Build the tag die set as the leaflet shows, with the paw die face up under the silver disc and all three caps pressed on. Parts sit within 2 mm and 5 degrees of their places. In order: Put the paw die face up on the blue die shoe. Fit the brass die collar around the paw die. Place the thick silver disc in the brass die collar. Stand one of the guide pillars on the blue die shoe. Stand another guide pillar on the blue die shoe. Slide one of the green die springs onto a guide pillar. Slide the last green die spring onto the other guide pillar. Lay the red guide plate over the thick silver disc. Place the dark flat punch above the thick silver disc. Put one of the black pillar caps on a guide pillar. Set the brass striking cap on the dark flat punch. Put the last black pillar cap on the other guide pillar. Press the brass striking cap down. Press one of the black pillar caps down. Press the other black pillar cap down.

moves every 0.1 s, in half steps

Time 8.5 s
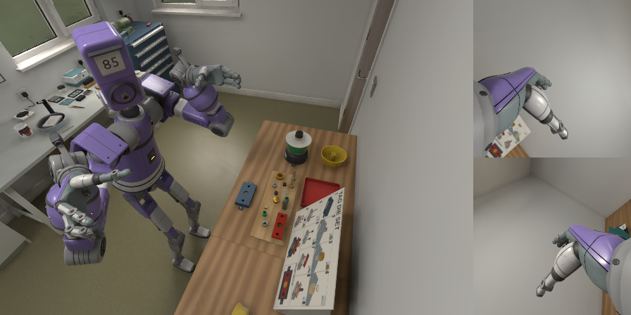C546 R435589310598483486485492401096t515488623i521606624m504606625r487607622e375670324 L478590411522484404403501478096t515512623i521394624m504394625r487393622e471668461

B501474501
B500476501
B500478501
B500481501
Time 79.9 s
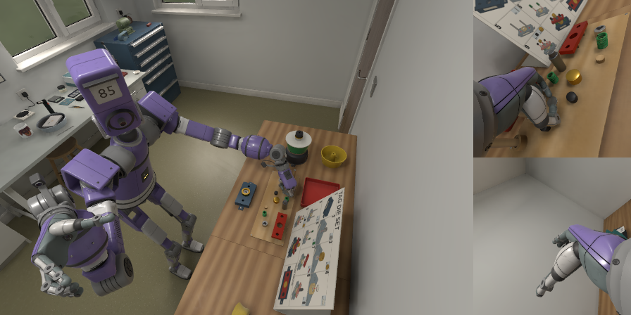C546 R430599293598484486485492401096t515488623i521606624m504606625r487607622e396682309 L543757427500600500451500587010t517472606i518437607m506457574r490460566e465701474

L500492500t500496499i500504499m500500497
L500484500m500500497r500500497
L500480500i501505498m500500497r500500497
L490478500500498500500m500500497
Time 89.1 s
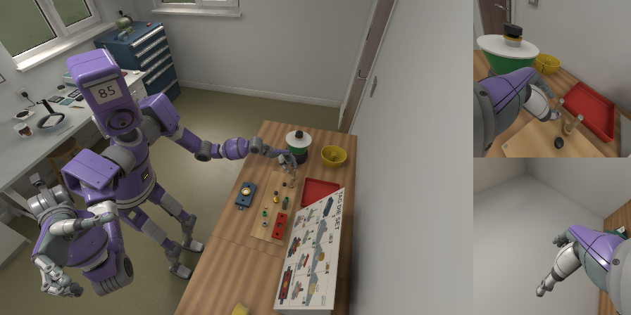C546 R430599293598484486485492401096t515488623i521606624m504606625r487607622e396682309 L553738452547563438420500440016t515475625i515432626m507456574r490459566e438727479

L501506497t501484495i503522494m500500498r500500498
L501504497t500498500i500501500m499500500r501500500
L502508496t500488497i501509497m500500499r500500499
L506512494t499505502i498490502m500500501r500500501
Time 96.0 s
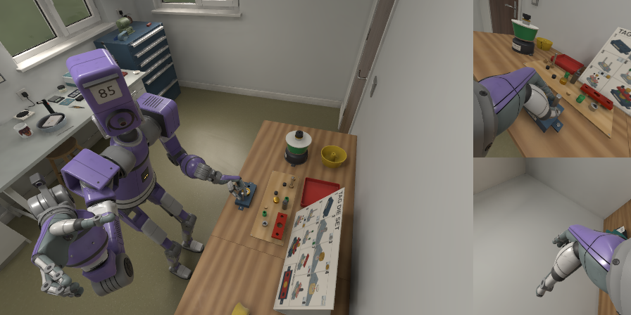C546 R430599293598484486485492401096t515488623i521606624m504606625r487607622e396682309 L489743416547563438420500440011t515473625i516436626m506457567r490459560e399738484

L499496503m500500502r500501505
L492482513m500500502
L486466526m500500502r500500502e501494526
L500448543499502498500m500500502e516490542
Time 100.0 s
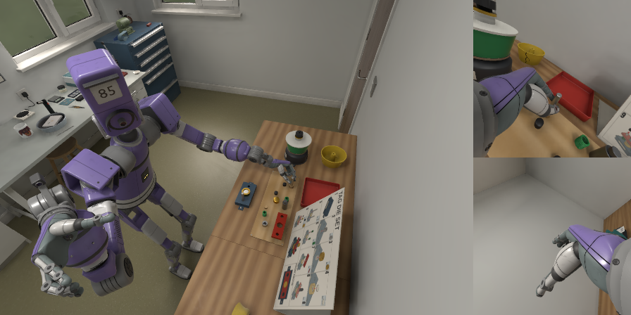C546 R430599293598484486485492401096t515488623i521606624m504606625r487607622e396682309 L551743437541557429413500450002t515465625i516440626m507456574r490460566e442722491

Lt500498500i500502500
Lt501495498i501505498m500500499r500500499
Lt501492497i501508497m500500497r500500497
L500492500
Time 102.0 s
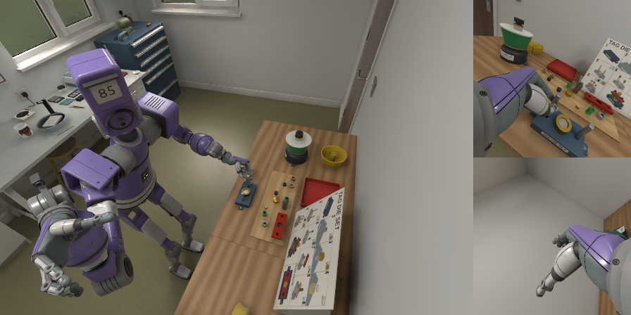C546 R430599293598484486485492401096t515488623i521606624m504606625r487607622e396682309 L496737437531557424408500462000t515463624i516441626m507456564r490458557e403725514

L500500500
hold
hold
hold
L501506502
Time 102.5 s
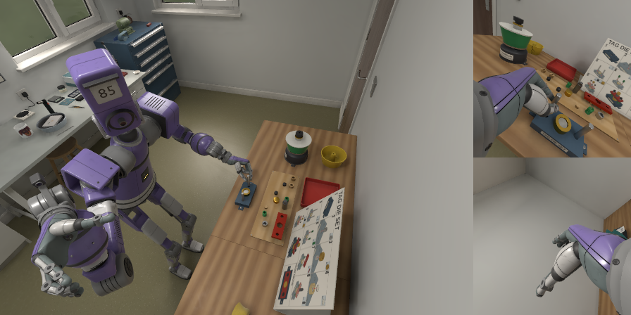C546 R430599293598484486485492401096t515488623i521606624m504606625r487607622e396682309 L496737437531557424407500462000t515463624i516441626m507456564r490458557e403725514

L501512502
L500514500
L499514498
hold
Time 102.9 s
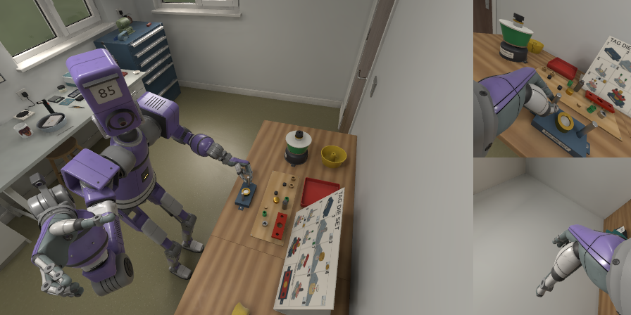C546 R430599293598484486485492401096t515488623i521606624m504606625r487607622e396682309 L496740437531557424407500462000t515463624i516441626m507456564r490458557e402725513

hold
hold
L500506500
L500512500
L500514500
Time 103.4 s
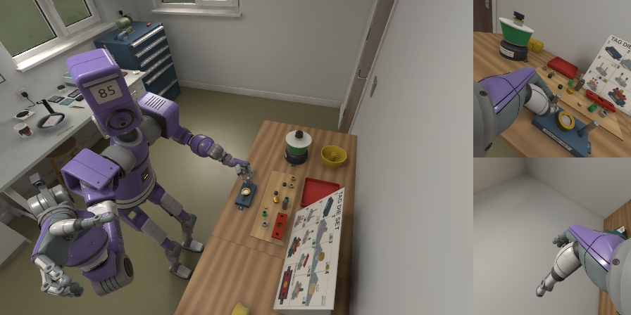C546 R430599293598484486485492401096t515488623i521606624m504606625r487607622e396682309 L496741437531557424407500462000t515463624i516441626m507456564r490458557e402725513

L500510500t502492498
L500506500
hold
hold
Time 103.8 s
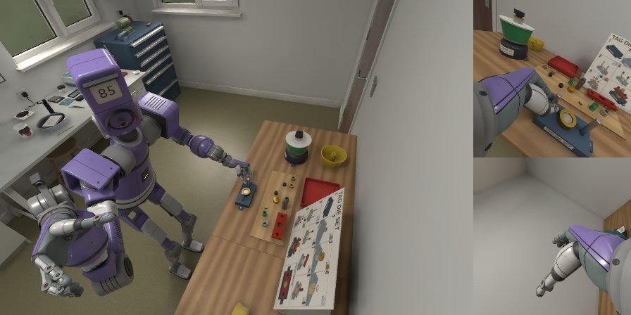C546 R430599293598484486485492401096t515488623i521606624m504606625r487607622e396682309 L496743437531557424407500462000t515464625i516441626m507456564r490458557e401726512

hold
L501500502t501496499i500504499
L501502502t499500500i500501500
Lt500501500i500499500
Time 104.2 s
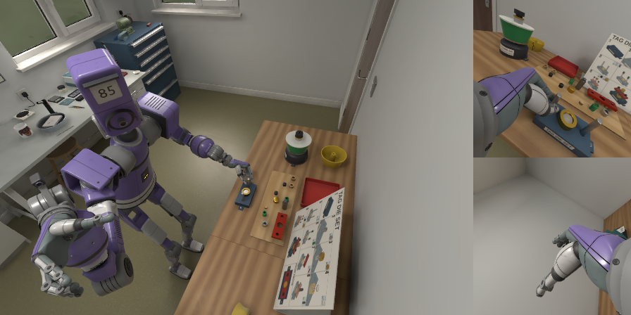C546 R430599293598484486485492401096t515488623i521606624m504606625r487607622e396682309 L497743437531557424407500462001t515465625i516441626m507456564r490458557e401726512

Lt500502500i500499500
Lt500502500i500498500
Lt500503500i500497500
Lt500506500i499495500m500501503r500501503
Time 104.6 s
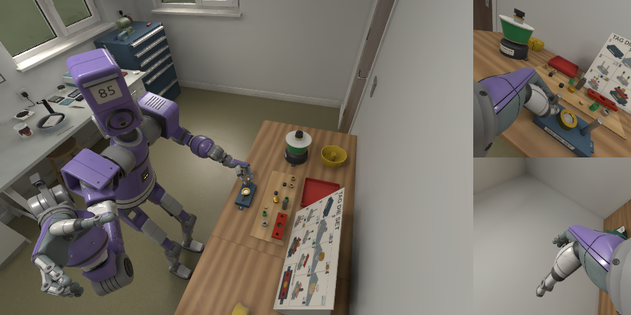C546 R430599293598484486485492401096t515488623i521606624m504606625r487607622e396682309 L497743437531557424407500462006t515468625i516438626m507456564r490458558e401726512

Lt500505500m500501505r500501505
Li499498499m500500504r500501506
Lt500498499i500502499m500500502r500501505
L501488497502500499500t501503500i500497500m499500502
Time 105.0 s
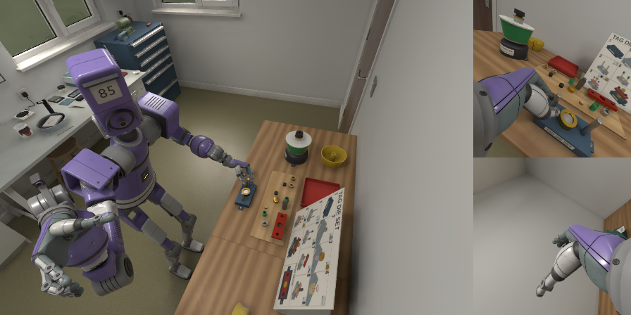C546 R430599293598484486485492401096t515488623i521606624m504606625r487607622e396682309 L496743437531557424407500462009t515470624i515436625m507457569r490460564e401726512

L501470497503502501500t501505500i500495500r500500502
L509454484504506502500i500495500m500500502r500500501
L521444464506512501500t500503500m500500502
L533456442508516502500m500500502
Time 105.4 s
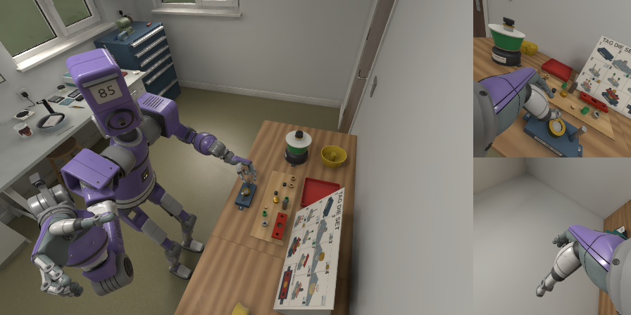C546 R430598293598484486485492401096t515488623i521606624m504606625r487607622e396682309 L499733431526560424405501468017t515476625i515431625m506457571r490460566e410724513

L541482424509518503500m500500502
L544506419509516503500m500500502e585502447
L546516418511516502500m500500502
L541528424508516502500
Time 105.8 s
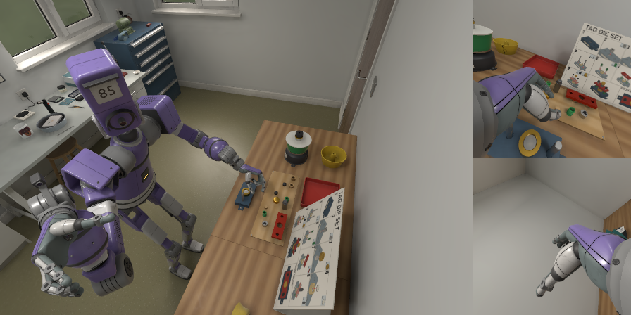C546 R430599293598484486485492401096t515488623i521606624m504606625r487607622e396682309 L509734414516566427402501480017t515476625i515430625m506457574r490460566e428725502

L535538430508516502500
L524542450506512501500
L513536472503506501500
L504526488
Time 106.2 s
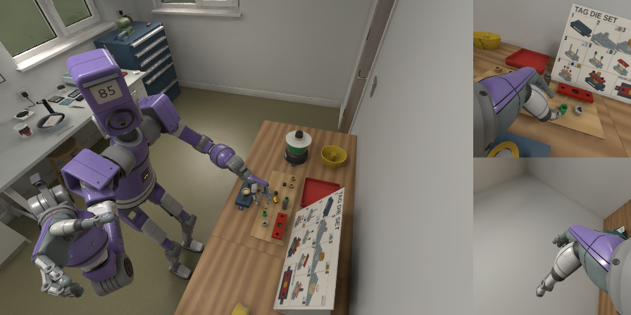C546 R430599293598484486485492401096t515488623i521606624m504606625r487607622e396682309 L513742405509569428401500487017t515476625i515430625m506457574r490460566e435725493

hold
L498502501500500500500
hold
L500500500
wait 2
L501500497
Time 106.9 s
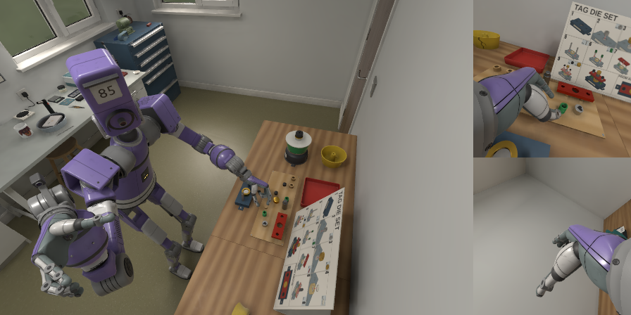C546 R430599293598484486485492401096t515488623i521606624m504606625r487607622e396682309 L513743405509569428401500487017t515476625i515430625m506457574r490460566e435726492

L501506487
L503512476
L504518471
L504520471
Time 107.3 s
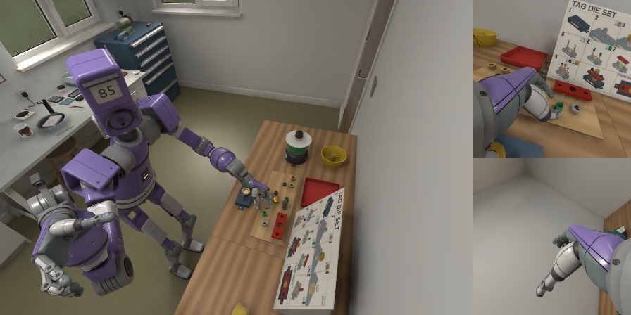C546 R430599293598484486485492401096t515488623i521606624m504606625r487607622e396682309 L513745400509569428401500488017t515476625i515430625m506457574r490460566e435727488

L504518478
L502514484
hold
hold
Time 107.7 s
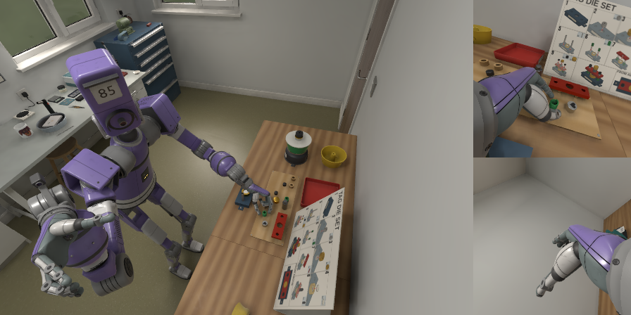C546 R430599293598484486485492401096t515488623i521606624m504606625r487607622e396682309 L514748397509569428401500488017t515476625i515430625m506457574r490460566e435728484

L500500500
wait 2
Lt500494500i500505500
hold
Lt500494500i500505500
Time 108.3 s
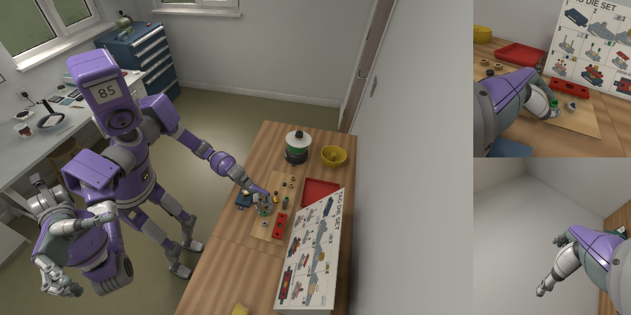C546 R430599293598484486485492401096t515488623i521606624m504606625r487607622e396682309 L514748397509569428401500487010t515471625i515434625m506457574r490460566e435728484

Lt500495500i500505500
Lt500495500i500505500
Lt500499500i500501500
Lt500495498i501505498m500500499
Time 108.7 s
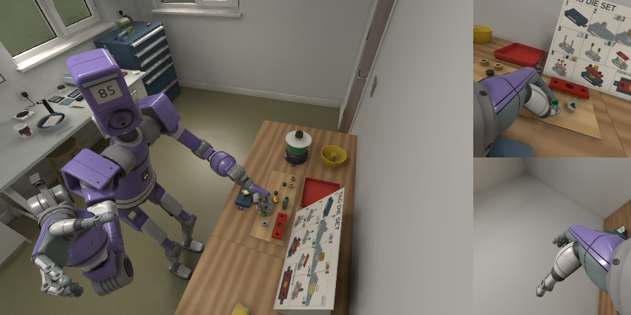C546 R430599293598484486485492401096t515488623i521606624m504606625r487607622e396682309 L514748397509569428401500487007t515469625i515436626m506457574r490460566e435728484

Lt500492497i501508497m500500497r500500497
L498488501i501507498
L497468502500498500500t501492498i501507498m500500497r500500497
L481452515500492500500m500500497r500500497e498500511
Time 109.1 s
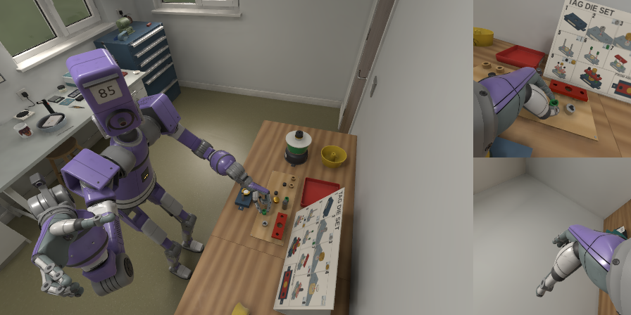C546 R430599293598484486485492401096t515488623i521606624m504606625r487607622e396682309 L513744397510569428401500486006t515468624i516437625m506457571r490460562e436728484

L456444532501482502500m500500497e475510520
L436440545501474502500m500500497r500500497e456518517
L430442550500470500500e450520512
L427450549500470500500m500500497r500499498e447520507
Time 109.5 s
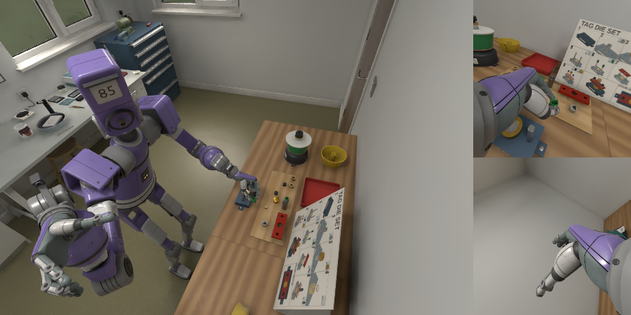C546 R430599293598484487485492401096t515488623i521606624m504606625r487607622e396682309 L500732407524569432406500467006t515468624i516437625m507457567r490460559e428731488

L427456549500468500500e450520500
L439470541500472500500e456516499
L459492528500482500500m500499499r500499499
L478504515501490502500
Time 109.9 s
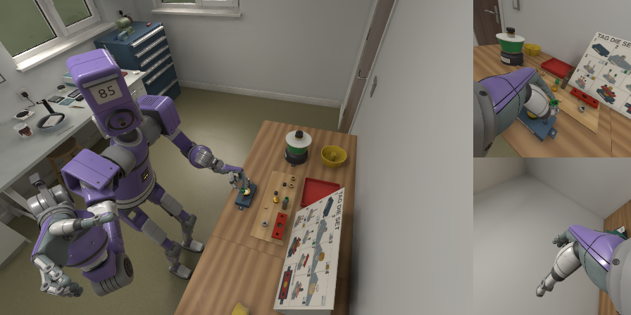C546 R430598293598484487485492401096t515488623i521606624m504606625r487607622e396682309 L489727415535569437413500451006t515468624i516437625m507456565r490458558e418734489

hold
hold
L500500500
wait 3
L499506498
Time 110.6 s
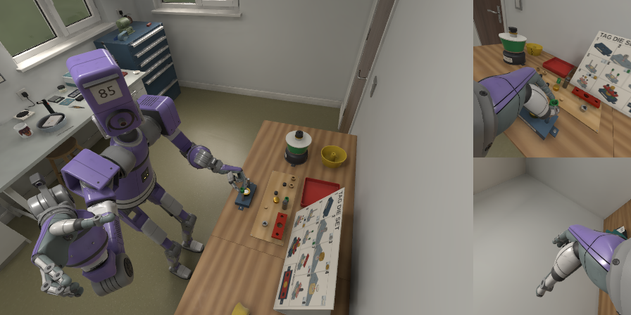C546 R430599293598484486485492401096t515488623i521606624m504606625r487607622e396682309 L489727416535570438413500451006t515468624i516437625m507456565r490458558e417734488

L499512498
L500514500
L500514500
L500510500
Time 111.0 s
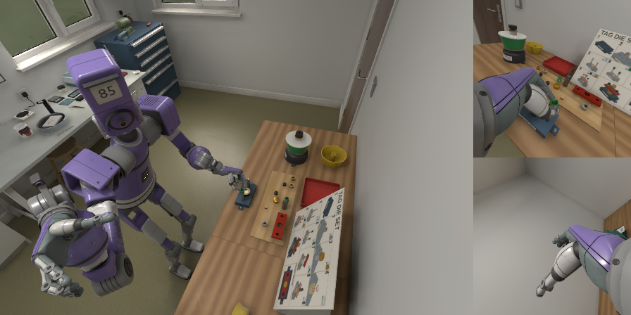C546 R430599293598484486485492401096t515488623i521606624m504606625r487607622e396682309 L489730416535570438413500450006t515468624i516437625m507456565r490458558e415735489

hold
hold
hold
L500514500t503493498
L500530500
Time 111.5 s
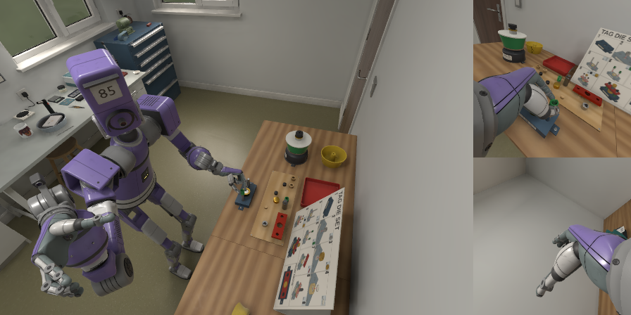C546 R430599293598484486485492401096t515488623i521606624m504606625r487607622e396682309 L489731416535570438413500451006t515468624i516437625m507456565r490458558e414735490

L500538500
L500540500
L500536500t500493498e486498512
L500530500e490498509
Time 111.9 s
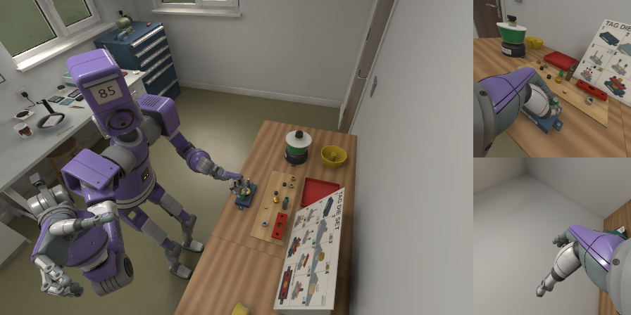C546 R430599293598484486485492401096t515488623i521606624m504606625r487607622e396682309 L489740415535570438413500451006t517468624i516437625m507456565r490458558e410735492

L500522500e492500506
L500518500e492502503
Le497500502
L500502500
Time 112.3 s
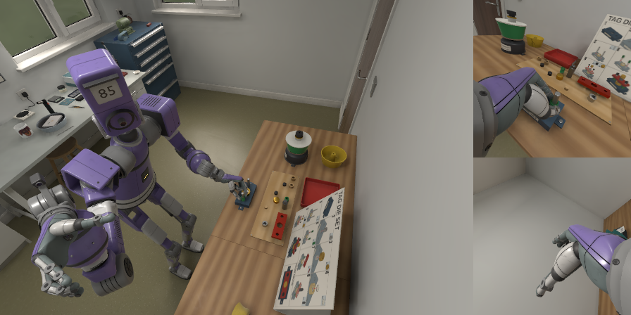C546 R430599293598484486485492401096t515488623i521606624m504606625r487607622e396682309 L489744415535570438413500451006t516468624i516437625m507456565r490458558e409735492

hold
hold
L500502500t500495499i500506499
Lt500498500i500502500
Lt500501500i500499500
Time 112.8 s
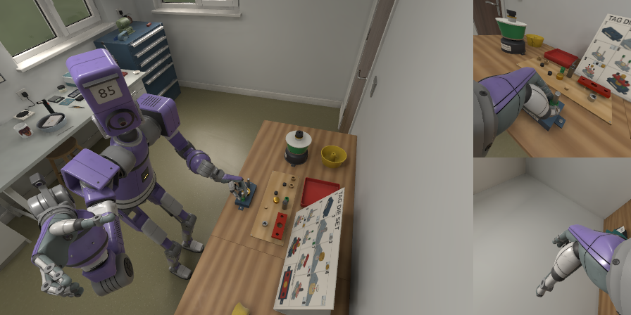C546 R430599293598484486485492401096t515488623i521606624m504606625r487607622e396682309 L489744415535570438413500451007t516468624i515437626m507456565r490458558e409735492

Lt500501500
Lt500502500i500498500
Lt500502500i500498500
Lt500503500i500497500
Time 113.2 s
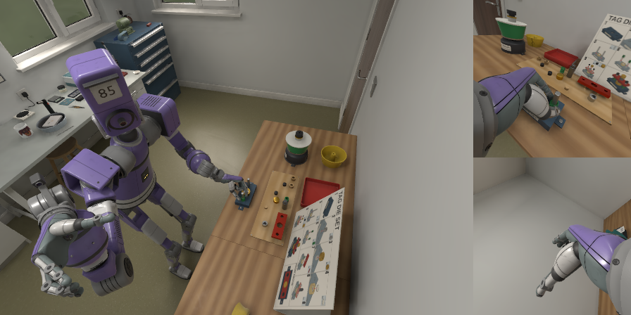C546 R430599293598484486485492401096t515488623i521606624m504606625r487607622e396682309 L489744415535570438413500451010t516471624i515434626m507456565r490458558e409735492

Lt500504500m500501503r500501503
Lm500502504r500501505
L498498501i500499500m500501507r500501506
L492480513499500498500t500502500i500498500m500500503r500501505
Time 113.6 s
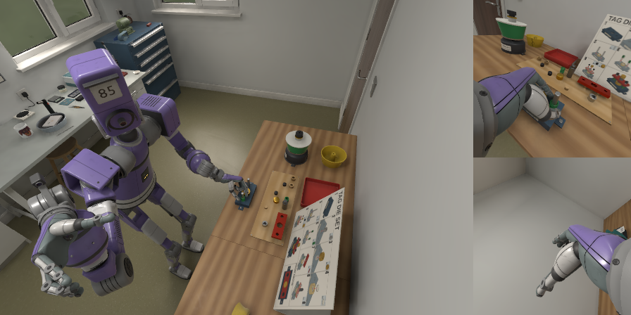C546 R430599293598484486485492401096t515488623i521606624m504606625r487607622e396682309 L488743416535570438413500451015t515474624i515432626m507457570r490459563e409735492

L489458527m500500502
L495436542499500498500m500500502e514486534
L510426551497500499500r500500501e528480541
L548452540496500498500m500500502e542480527
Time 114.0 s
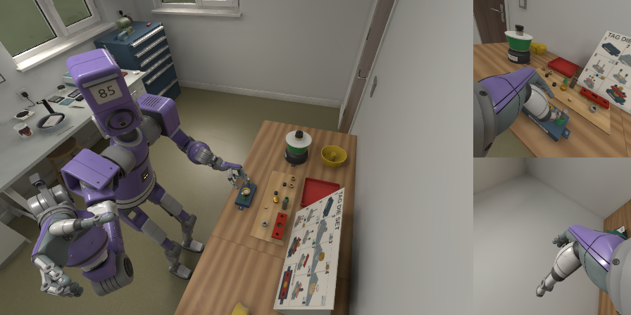C546 R430598293598484487485492401096t515488623i521606624m504606625r487607622e396682309 L489729425536568436413500450017t515476624i515430626m507457572r490460565e411732499

L586486519496500498500m499499502e552484509
L603514503496500498500e554490490
L605530492496500498500e549494476
L603538488496500498500e546496469
